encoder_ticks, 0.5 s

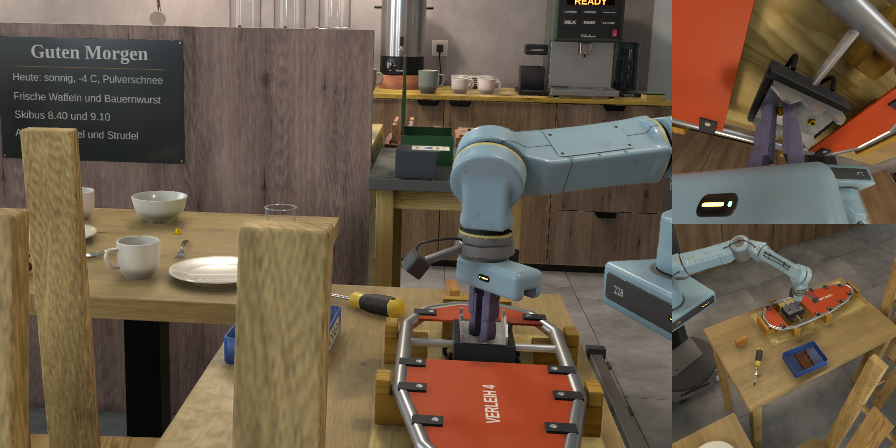R joints -59 75 -75 60 38 102 130, 620 365 74, 1 0 -100, 34 -94 1, 9. Torso joints 486. Base. Camera 1077 1417 445, -25 -95 -21, -97 25 2
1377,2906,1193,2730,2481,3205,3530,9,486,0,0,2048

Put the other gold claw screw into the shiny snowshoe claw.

1381,2895,1213,2730,2469,3190,3434,24,486,0,0,2048
